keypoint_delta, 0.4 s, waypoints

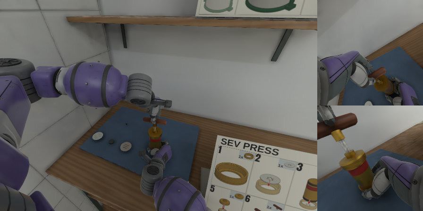R -12 545 399, -39 56 73, 88 -1 48, 39, tips 15 11 124, 15 84 125, 7 45 62, -10 43 55. L -16 370 407, -1 100 0, -22 -1 -97, 15, tips 15 -31 124, 24 -60 126, 5 -60 125, -10 -41 59. Base. Camera 572, 0 59 80, 100 0 0

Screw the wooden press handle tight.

R500500500513500508487500494t500526496i502474496m500499501r500500500 L500505500503499513497499485t503472488i497517494m500515493r500499497
